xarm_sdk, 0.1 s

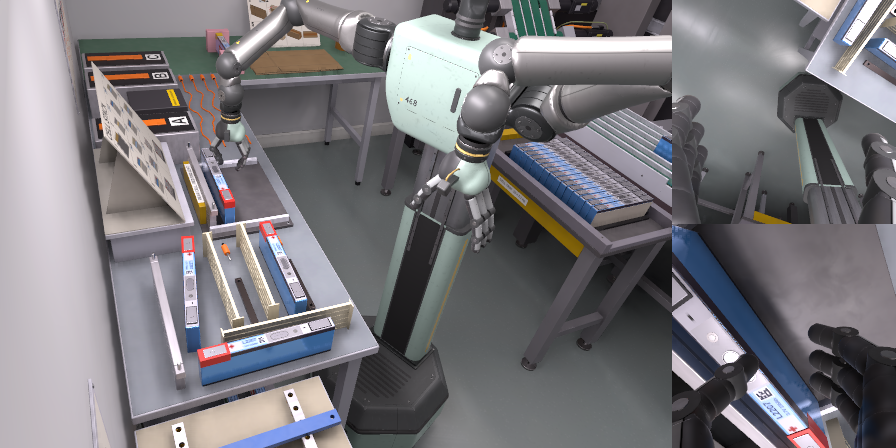R 283 -576 132, 4 2 -100, -63 78 -1, 41, tips 0 -30 145, 23 28 147, 0 29 146, -23 29 146. L 422 245 467, 0 0 -100, 0 -100 0, 126, tips 0 76 145, 23 -74 147, 0 -74 147, -23 -74 147. Base. Camera 1186 540 1039, -63 -46 -62, -66 74 12
right.set_servo_cartesian([282.9, -575.6, 131.9, -179.6, 2.3, -141.2])
right.set_gripper_position(278)
right.move_thumb(0.0, -30.4, 144.6)
right.move_index(23.0, 28.3, 147.0)
right.move_middle(0.0, 28.5, 146.3)
right.move_ring(-23.0, 28.8, 146.4)
left.set_servo_cartesian([422.3, 244.8, 467.4, -179.9, 0.1, 0.0])
left.set_gripper_position(850)
left.move_thumb(0.0, 75.7, 144.9)
left.move_index(23.0, -74.1, 146.5)
left.move_middle(0.0, -74.1, 146.5)
left.move_ring(-23.0, -74.1, 146.5)
base.move(0.0, 0.0, 0.0)

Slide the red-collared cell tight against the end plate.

right.set_servo_cartesian([259.5, -574.1, 128.2, -179.8, 3.8, -156.8])
right.set_gripper_position(276)
right.move_thumb(0.0, -30.0, 144.6)
right.move_index(23.0, 28.2, 147.0)
right.move_middle(0.0, 28.7, 146.1)
right.move_ring(-23.0, 28.9, 146.3)
left.set_servo_cartesian([422.1, 245.2, 467.5, -179.9, 0.1, 0.0])
base.move(0.0, 0.2, 0.0)
